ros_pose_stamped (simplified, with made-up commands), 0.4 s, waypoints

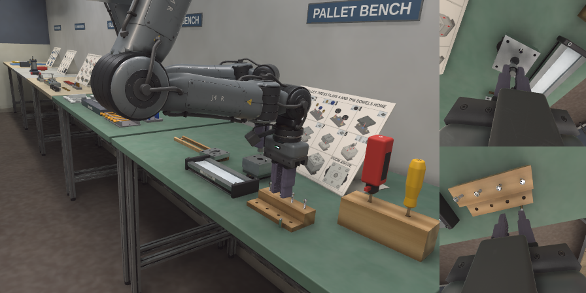R 246 -249 86, 0 0 -100, -5 -100 0, 22. L 406 3 112, 0 0 -100, -96 -28 0, 14. Base. Camera -308 -756 408, 56 77 -29, 81 -58 4
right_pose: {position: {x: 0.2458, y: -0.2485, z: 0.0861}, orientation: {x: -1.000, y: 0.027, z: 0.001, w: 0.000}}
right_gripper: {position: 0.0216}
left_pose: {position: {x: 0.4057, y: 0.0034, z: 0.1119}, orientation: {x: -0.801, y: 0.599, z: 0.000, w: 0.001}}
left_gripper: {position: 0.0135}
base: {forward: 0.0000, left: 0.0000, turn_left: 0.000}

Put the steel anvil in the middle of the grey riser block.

right_pose: {position: {x: 0.2312, y: -0.2679, z: 0.0544}, orientation: {x: -0.999, y: 0.054, z: 0.001, w: -0.002}}
left_pose: {position: {x: 0.4043, y: 0.0008, z: 0.0974}, orientation: {x: -0.799, y: 0.601, z: 0.001, w: 0.000}}
left_gripper: {position: 0.0001}
base: {forward: -0.0001, left: 0.0000, turn_left: 0.000}
